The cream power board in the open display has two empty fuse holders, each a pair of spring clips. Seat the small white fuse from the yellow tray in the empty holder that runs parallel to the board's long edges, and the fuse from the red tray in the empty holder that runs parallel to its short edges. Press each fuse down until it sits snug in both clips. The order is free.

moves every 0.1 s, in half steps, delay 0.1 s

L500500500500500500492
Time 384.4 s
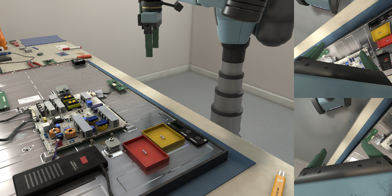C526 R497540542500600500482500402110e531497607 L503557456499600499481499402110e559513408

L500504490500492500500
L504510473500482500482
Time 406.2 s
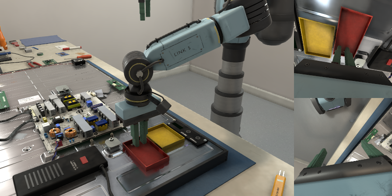C526 R497540542500600500482500402110e531497608 L494603389499600500417499444013e560521408

L511502502
L508502502
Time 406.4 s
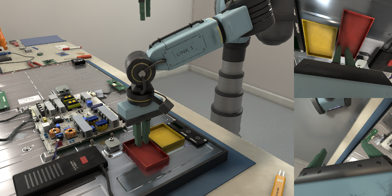C526 R497540542500600500482500402110e531497608 L495603389499600500418499443013e562521407

L506500501
L503494501
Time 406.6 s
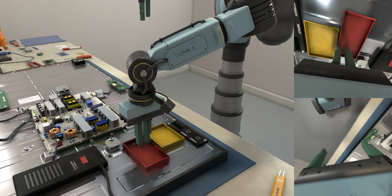C526 R497540542500600500482500402110e531497608 L496603389499600500418500443012e563521407

L498484501500502500518
L490476500500516500500
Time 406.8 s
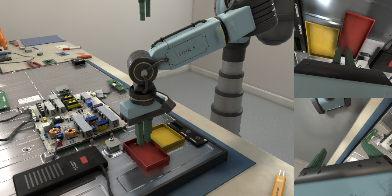C526 R497540542500600500482500402110e531497608 L496602389500600500417500444013e563521407

L483476497500530500500
L482486498500534500500
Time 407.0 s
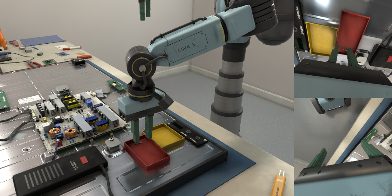C526 R497540542500600500482500402110e531497608 L495599389500600500413500450031e563520407

L484494499500532500500
L492498498500520500500
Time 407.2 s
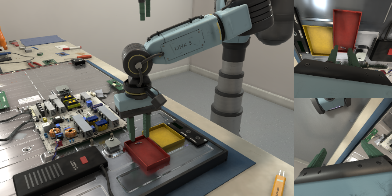C526 R497540542500600500482500402110e531497608 L493598389500600500408500462031e562520407

L497502499
hold
